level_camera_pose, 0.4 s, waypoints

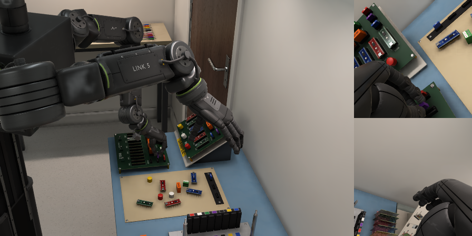R 97 518 727, 0 100 0, 97 0 -24, 81, tips 13 -10 103, 18 89 104, 3 90 105, -11 90 102, -24 88 86. L -43 961 1261, 0 100 0, -97 0 -24, 1, tips 13 -32 105, 21 -45 106, 5 -46 106, -9 -35 48, -18 -35 44. Base. Camera 1020, 2 54 84, 100 -3 0
R524629432500600500597500476081t500500500i500500500m500500500r500500500l500500500 L489740565500600500403500476001t500500500i500500500m500500500r500500500l500500500 B500500500

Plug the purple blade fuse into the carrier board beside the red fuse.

L489741565500600500403500476000t501491497i498506498m500505498r501501501l501501501
